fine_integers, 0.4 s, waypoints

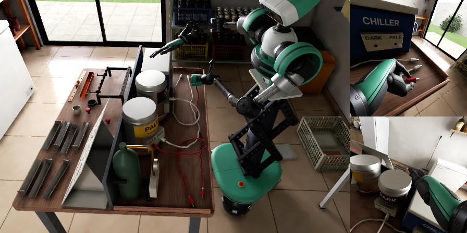R 540 -144 292, 22 40 -89, 98 -8 20, 29, tips 56 104 74, 27 143 97, 4 153 102, -18 144 98, -40 123 85. L 333 -297 47, -26 -66 -70, -93 37 0, 4, tips 15 -34 123, 16 -60 124, 7 -45 63, -10 -42 56, -22 -42 51. Base. Camera 746 1127 1080, -13 -72 -68, -98 18 0
54048,-14397,29215,-21069,-20220,-6752,2911,5550,10398,7443,2672,14296,9679,413,15322,10201,-1759,14444,9805,-3990,12253,8542,33276,-29707,4717,13630,-20067,5720,371,1529,-3370,12324,1571,-6000,12427,655,-4481,6302,-1008,-4230,5629,-2173,-4201,5094,0,0,0

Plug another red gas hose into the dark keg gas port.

54394,-14432,28546,-20362,-21731,-6296,2905,5530,10394,7468,2677,14291,9686,406,15336,10185,-1799,14440,9796,-3996,12250,8546,33874,-28665,8778,14546,-19314,6130,0,1811,-5615,11474,1967,-3861,11532,651,-4488,6301,-1008,-4330,5529,-2136,-4201,5080,-3,7,-2
